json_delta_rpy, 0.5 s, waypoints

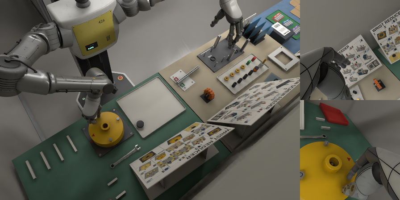R 474 -231 84, 0 0 -100, 53 -85 0, 7, tips 16 33 135, 17 65 135, 7 47 80, -11 43 71. L 591 382 405, 0 0 -100, -100 0 0, 104, tips 9 10 133, 25 -112 135, 7 -113 135, -11 -113 131. Base. Camera 915 -279 1025, -35 31 -88, 60 80 4

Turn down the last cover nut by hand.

{"right": {"position": {"x": -17.3, "y": -14.8, "z": 0.0}, "rotation": {"roll": 0.0, "pitch": -0.2, "yaw": 0.0}, "grip": 0.05, "thumb": {"thumb_x": 0.3, "thumb_y": 2.7, "thumb_z": -0.5}, "index": {"index_x": -0.2, "index_y": 0.6, "index_z": -0.2}, "middle": {"middle_x": 0.0, "middle_y": 0.0, "middle_z": -0.1}, "ring": {"ring_x": 0.0, "ring_y": -0.2, "ring_z": -0.4}}, "left": {"position": {"x": -1.1, "y": -0.3, "z": 0.4}}, "base": {"forward": 0.2, "left": 0.0, "turn_left": 0.0}}
